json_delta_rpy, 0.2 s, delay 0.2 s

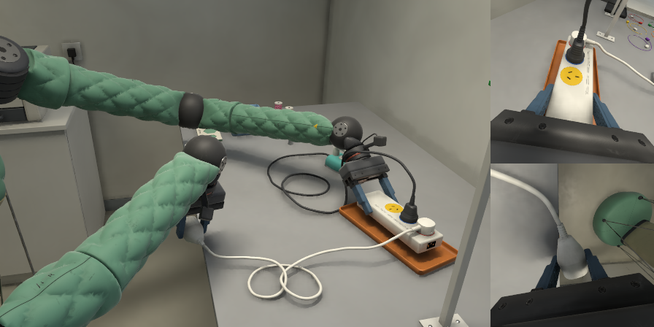R 590 235 33, -25 8 -97, -63 -77 10, 46. L 978 478 45, 57 -55 -61, -70 -72 0, 68. Camera 1001 -460 610, -33 83 -46, 93 37 0

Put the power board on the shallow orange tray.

{"right": {"position": {"x": 19.1, "y": 16.6, "z": -1.3}, "rotation": {"roll": 0.0, "pitch": 0.2, "yaw": 5.8}, "grip": 0.32}, "left": {"position": {"x": 0.3, "y": -0.7, "z": -6.2}, "rotation": {"roll": -0.1, "pitch": -0.3, "yaw": -0.2}, "grip": 0.52}}
